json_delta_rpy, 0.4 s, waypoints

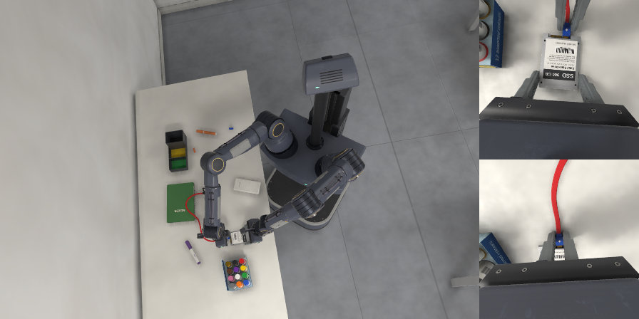R 604 -162 745, -7 8 -99, -74 -67 -1, 14. L 540 -77 748, 35 -40 -85, -76 -65 0, 69. Base. Camera 686 257 2604, -24 -29 -93, -52 84 -13

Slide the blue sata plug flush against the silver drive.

{"right": {"position": {"x": -6.4, "y": 7.3, "z": 0.1}, "rotation": {"roll": 0.1, "pitch": 0.1, "yaw": 0.0}, "grip": 0.00}, "left": {"position": {"x": 2.7, "y": -2.6, "z": 0.1}, "rotation": {"roll": -0.1, "pitch": -0.1, "yaw": 0.0}, "grip": 0.52}}
